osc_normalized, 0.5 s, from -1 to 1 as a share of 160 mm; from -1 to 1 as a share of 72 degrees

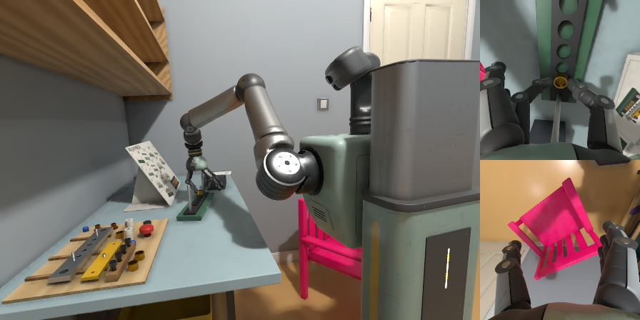R 485 -430 134, 0 0 -100, 0 100 0, 126, tips 0 -75 145, 23 74 147, 0 74 147, -23 74 147. L 535 401 62, -2 -5 -100, 33 94 -6, 19, tips 0 20 145, 23 -87 140, 0 -17 147, -23 -91 138. Base. Camera -491 492 338, 95 -26 -15, -27 -96 -6

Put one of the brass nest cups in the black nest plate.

[0.000, 0.000, 0.000, 0.000, 0.000, 0.000, -1.00, 0.000, 0.000, 0.000, 0.000, 0.000, 0.000, 0.000, 0.000, 0.000, 0.000, 0.000, 0.000, -0.056, 0.023, -0.035, -0.006, 0.004, 0.000, 0.93, 0.000, 0.000, 0.000, 0.000, 0.000, 0.000, 0.000, 0.000, 0.000, 0.000, 0.000, 0.000, 0.000, 0.000, 0.000]
